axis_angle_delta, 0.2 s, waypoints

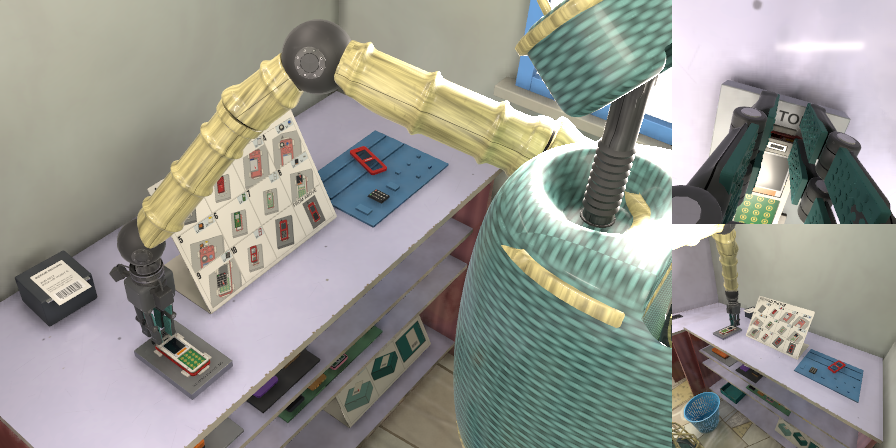R 803 136 54, 0 0 -100, -9 -100 0, 21. Camera -106 826 1264, 43 -62 -65, -82 -58 1

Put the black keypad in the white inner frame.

position: -0.4 -0.5 1.2; rotation: 0.23 0.95 -0.20 0.1; gripper: 4.3
